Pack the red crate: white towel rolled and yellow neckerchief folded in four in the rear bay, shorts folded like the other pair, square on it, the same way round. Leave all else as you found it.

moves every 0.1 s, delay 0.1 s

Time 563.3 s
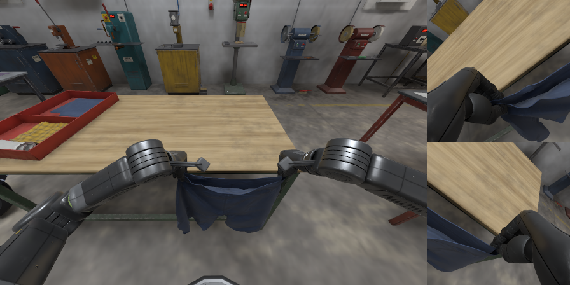C542 R559603324499600500494500600000t510550622i521545624m501555628r487547622l472549609e629569261 L474603323500600500496500400000t516461625i522449626m503452625r488453622l473451609e405592285

hold
hold
hold
hold
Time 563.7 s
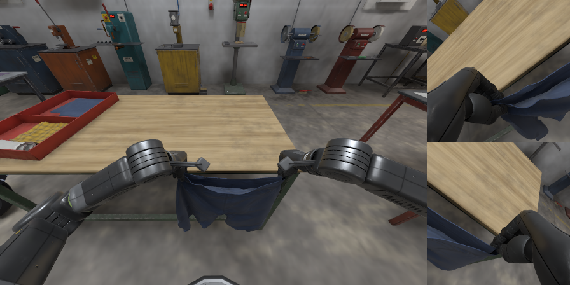C542 R559603324499600500494500600000t510550622i521545624m501555628r487547622l472549609e629569260 L474603323500600500496500400000t516461625i522449626m503452625r488453622l473451609e405592285

hold
hold
hold
hold
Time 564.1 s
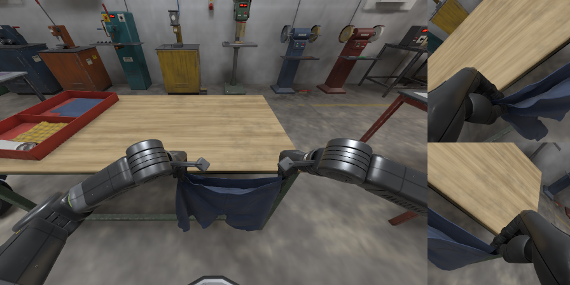C542 R559603324499600500494500600000t510550622i521545624m501555628r487547622l472549609e629569260 L474603323500600500496500400000t516461625i522449626m503452625r488453622l473451609e405592285

hold
hold
hold
hold
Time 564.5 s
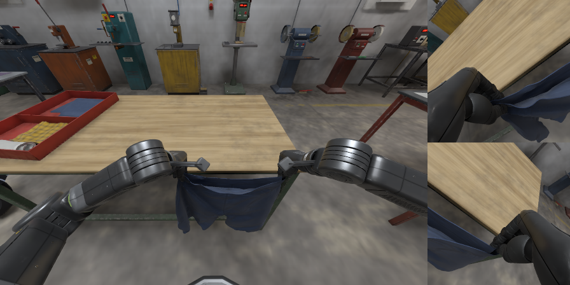C542 R559603324499600500494500600000t510550622i521545624m501555628r487547622l472549609e629569260 L474603323500600500496500400000t516461625i522449626m503452625r488453622l473451609e405592285

hold
hold
hold
hold
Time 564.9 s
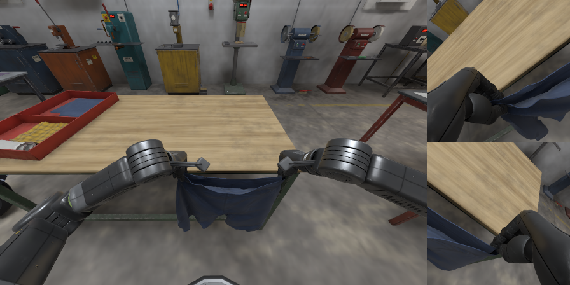C542 R559603324499600500494500600000t510550622i521545624m501555628r487547622l472549609e629569260 L474603323500600500496500400000t516461625i522449626m503452625r488453622l473451609e405592285

hold
hold
hold
hold
hold
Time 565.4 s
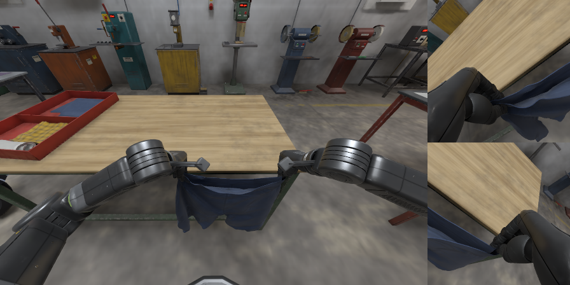C542 R559603324499600500494500600000t510550622i521545624m501555628r487547622l472549609e629569260 L474603323500600500496500400000t516461625i522449626m503452625r488453622l473451609e405592285

hold
hold
hold
hold
hold
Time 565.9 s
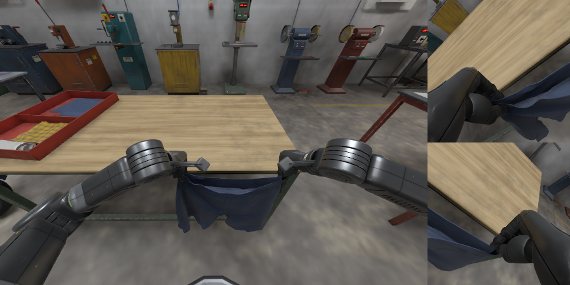C542 R559603324499600500494500600000t510550622i521545624m501555628r487547622l472549609e629569260 L474603323500600500496500400000t516461625i522449626m503452625r488453622l473451609e405592285

hold
hold
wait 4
R500501510496500499500 L499501510497500500500e499493504
R500503522492500499500 L499503521493500500500e498485508
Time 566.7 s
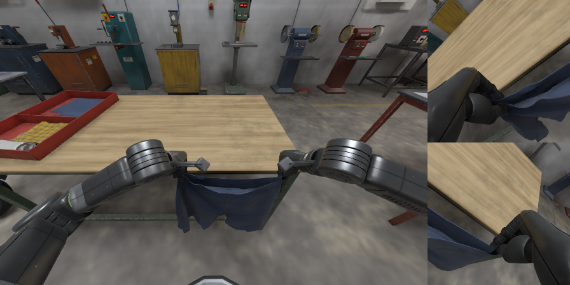C542 R559603324499600500494500600000t510550622i521545624m501555628r487547622l472549609e629569260 L474603323500600500496500400000t516461625i522449626m503452625r488453622l473451609e405592285

R500504529490500500500 L498504528490500500500e499480510
R500503529490500500500 L498503529490500500500e501480510
R500503527491500499500 L499503527490500499500e506485510
R500503527491500499500 L499503527491500499500e510490510
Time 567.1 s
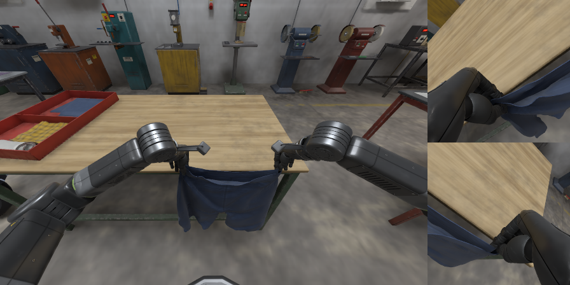C542 R559605333500599487494513599000t510550622i521545624m501555629r487547622l472549609e624570269 L474605332500599488496488401000t516461625i522449626m503452625r488453622l473451609e405586288

R500504527492500500500 L499504527492500500500
R500504527494500500500 L499504527494500500500
R500505526496500500500 L499505527495500500500
R500504526496500500500 L499504527496500500500
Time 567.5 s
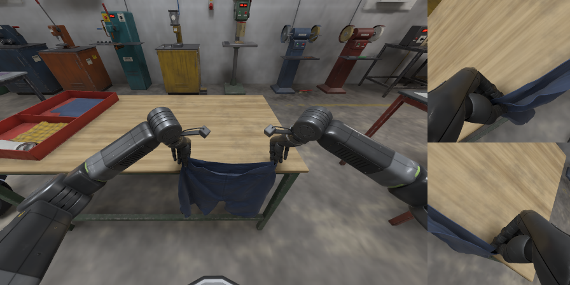C542 R559607343500597477493523597000t510550622i521545624m501555629r487547622l472549609e617571278 L474607341500597477496477403000t516461625i522449626m503452625r488453622l473451609e409583292

R499504526496500500500 L499504526496500500500
R499504526496500499500 L499504527496500500500
R499503526499500499500 L499503526499500500500
R500500525503500500500 L499501525503500500500
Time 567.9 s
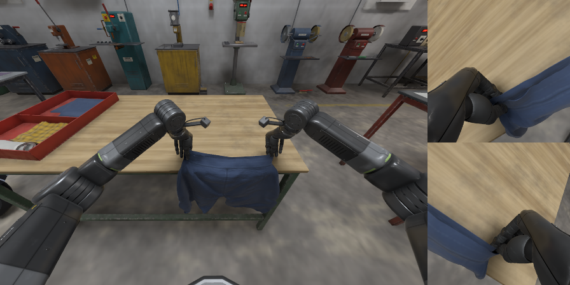C542 R559609354500595470493530595000t510550622i521545624m501555629r487547622l472549609e609571286 L474609352500596470496470405000t516461625i522449626m503452625r488453622l473451609e415581295

R500499524505501500500 L498499523505500500500
R499499522505501500500 L499498523505500500500
R499499523504500500500 L499499524505499500500
R500499524504500500500 L499500524504499500500
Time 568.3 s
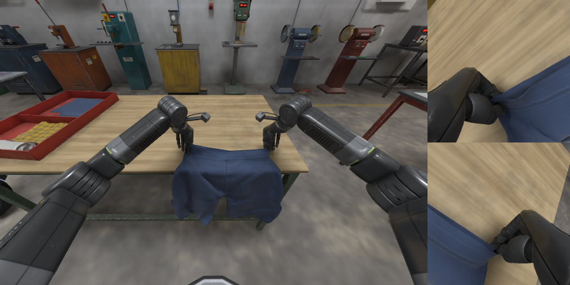C542 R559610365500596473494527596000t509550622i521545624m501555629r487547622l472549609e604571290 L474610364500596473496474404000t516461625i522449626m503452625r488453622l473451609e420579298

R500499524505500500500 L499500523504500500500
R500499523505500500500 L499499523505500500500
R499499523505500500500 L499499523505500500500
R499499522505500500500 L498499522504500500500
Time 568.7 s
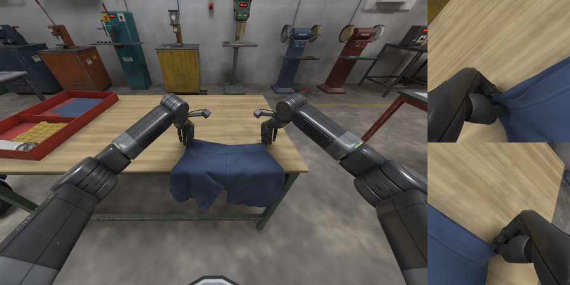C542 R559611375500598478494521597000t509550622i521545624m501555629r487547622l472549609e598571293 L474610374500598479496479402000t516461625i522449626m503452625r488453622l473451609e424577299

R499499514 L499499514503500500500
hold
hold
hold
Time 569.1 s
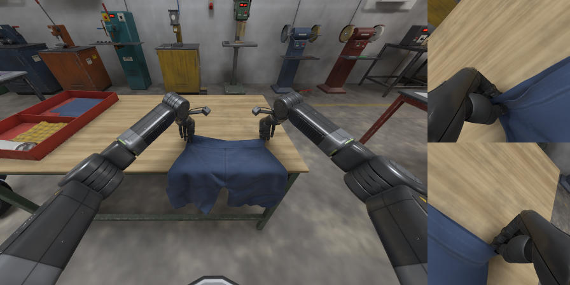C542 R559611381500598482494518598000t509550622i521545624m501555629r487547622l472549609e594570295 L473611380500598482496482402000t516461625i522449626m503452625r488453622l473451609e428575301

hold
hold
hold
L499499499
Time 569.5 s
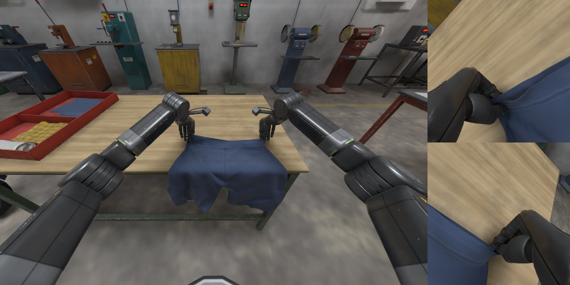C542 R559611381500598483494517598000t509550622i521545624m501555629r487547622l472549609e595570295 L473611380500598483496483402000t516461625i522449626m503452625r488453622l473451609e427575301

hold
hold
hold
hold
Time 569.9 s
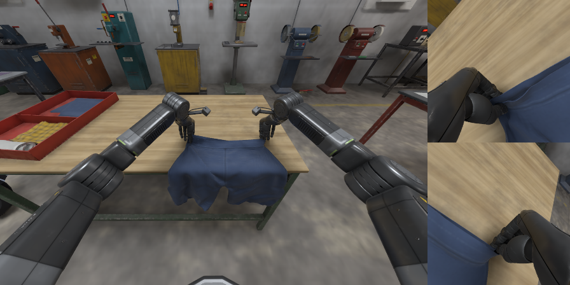C542 R559611381500598483494517598000t509550622i521545624m501555629r487547622l472549609e595571295 L473611380500598483496483402000t516461625i522449626m503452625r488453622l473451609e427575301

B504500500
B513500500
B524500500
B535500500
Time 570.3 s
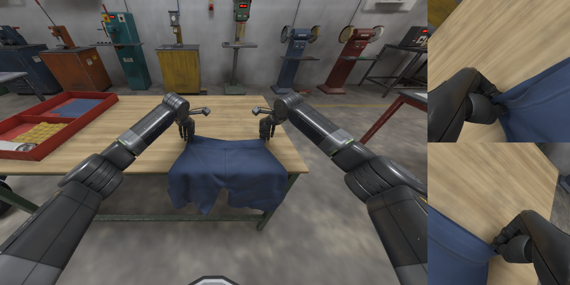C541 R559610382500599483494517598000t509550622i521545624m501555629r487547622l472549609e594571297 L473610380500599483496483402000t516461625i522449626m503452625r488453622l473451609e427575302

B544500500
B550500500
B553500500
B552500500
